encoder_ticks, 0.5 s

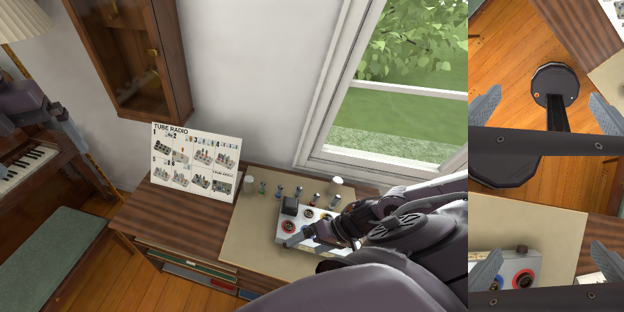R joints 19 115 -87 130 -5 13 -55, 215 -334 181, 25 47 -85, 40 75 53, 110. L joints 149 17 -132 90 -74 55 148, 493 136 549, 0 0 -100, 0 -100 0, 110. Torso joints 865. Base. Head -29 46. Camera 125 -41 798, 61 -33 -72, -48 -88 0
2265,3356,1062,3530,1996,2194,1423,110,3748,2246,541,3071,1202,2676,3735,110,865,0,0,2048,1722,2569

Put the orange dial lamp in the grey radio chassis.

2137,3461,1059,3541,1981,2055,1213,110,3747,2245,540,3070,1202,2676,3735,110,865,0,0,2048,1723,2569
